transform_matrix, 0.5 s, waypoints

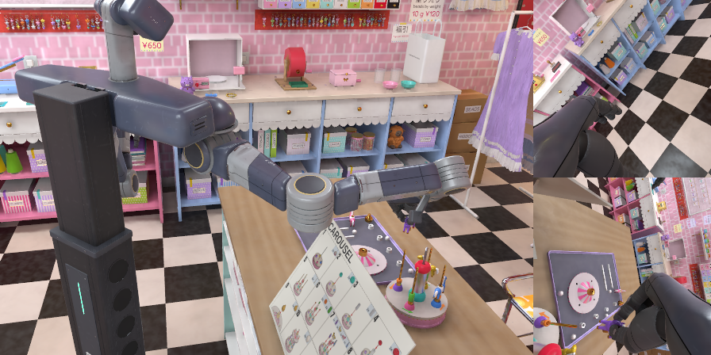R 333 -620 261, 47 -8 -88, 18 98 0, 0, tips 15 33 125, 17 52 126, 6 45 63, -10 43 56, -22 42 51. L 410 368 220, 0 0 -100, -92 -39 1, 96, tips 15 12 123, 21 -106 124, 4 -106 125, -13 -107 122, -28 -104 102. Base. Camera -703 -842 858, 77 47 -44, 53 -85 3
right matrix: -0.865 0.184 0.467 0.333 0.164 0.983 -0.083 -0.620 -0.475 0.005 -0.880 0.261; gripper: 0.000; thumb: 0.015 0.033 0.125; index: 0.017 0.052 0.126; middle: 0.006 0.045 0.063; ring: -0.010 0.043 0.056; little: -0.022 0.042 0.051
left matrix: 0.393 -0.920 -0.004 0.410 -0.920 -0.393 -0.004 0.368 0.002 0.005 -1.000 0.220; gripper: 0.096; thumb: 0.015 0.012 0.123; index: 0.021 -0.106 0.124; middle: 0.004 -0.106 0.125; ring: -0.013 -0.107 0.122; little: -0.028 -0.104 0.102
base: 0.000 0.000 0.000

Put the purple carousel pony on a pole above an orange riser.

right matrix: -0.879 0.070 0.471 0.318 0.064 0.998 -0.029 -0.630 -0.472 0.005 -0.882 0.219; thumb: 0.018 0.046 0.121; index: 0.018 0.046 0.123; little: -0.021 0.042 0.051
left matrix: 0.393 -0.920 -0.005 0.410 -0.920 -0.393 -0.004 0.368 0.002 0.006 -1.000 0.220
